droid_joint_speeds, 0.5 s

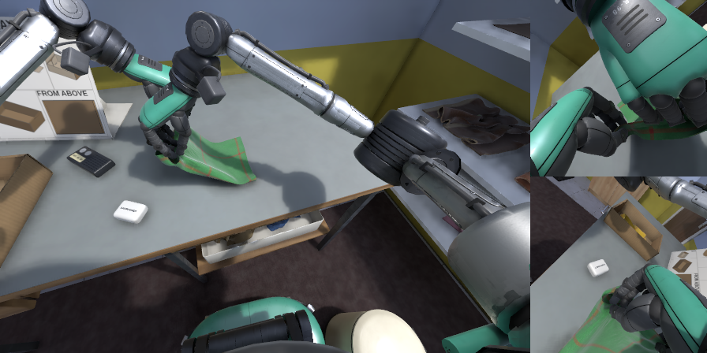R joints 80 16 -60 89 87 -79 -31, 479 92 920, 0 2 -100, -10 99 2, 0, tips 16 43 123, 21 56 126, 4 55 124, -13 50 122, -28 53 109. L joints 82 32 -55 76 95 -83 -48, 590 95 921, 1 0 -100, -9 100 0, 0, tips 17 -42 122, 21 -57 125, 4 -56 124, -13 -52 121, -28 -53 109. Torso joints 181. Base. Head -12 42. Camera 168 -17 1219, 58 -15 -80, -20 -98 4

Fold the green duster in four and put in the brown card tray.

[0.12, 0.00, 0.08, 0.13, 0.03, -0.10, 0.25, 1.00, 0.000, 0.000, 0.000, 0.000, 0.000, 0.000, 0.000, 0.000, 0.000, 0.000, 0.000, 0.000, 0.000, 0.000, 0.000, 0.14, 0.03, 0.04, 0.09, 0.10, -0.15, 0.08, 1.00, 0.000, 0.000, 0.000, 0.000, 0.000, 0.000, 0.000, 0.000, 0.000, 0.000, 0.000, 0.000, 0.000, 0.000, 0.000, 0.000, 0.000, 0.000, 0.000, 0.00, 0.00]
